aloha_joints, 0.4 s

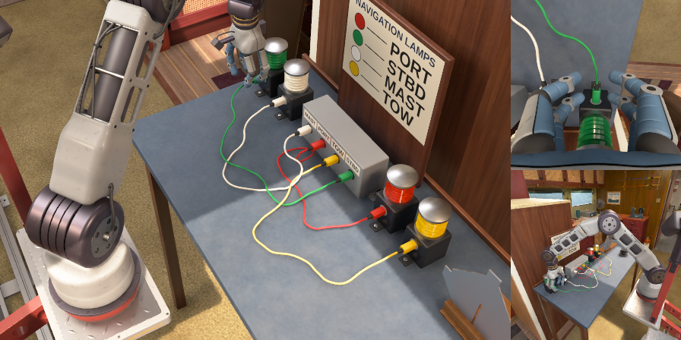R joints -34 39 85 0 56 -62, 815 351 84, 0 0 -100, -9 100 0, 38, tips 18 -27 147, 18 27 146, -18 27 147, -18 -27 146. Torso joints 391. Base. Camera 238 -765 1100, 32 60 -74, 87 -48 -2
[-0.588, 0.684, 1.487, 0.003, 0.970, -1.078, 0.30, 0.018, -0.027, 0.147, 0.018, 0.027, 0.146, -0.018, 0.027, 0.147, -0.018, -0.027, 0.146, 0.391, 0.000, 0.000, 0.000]

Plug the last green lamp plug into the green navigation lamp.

[-0.655, 0.491, 1.628, 0.003, 1.023, -1.011, 0.29, 0.018, -0.027, 0.147, 0.018, 0.027, 0.147, -0.018, 0.027, 0.146, -0.018, -0.026, 0.146, 0.391, 0.000, 0.000, 0.000]
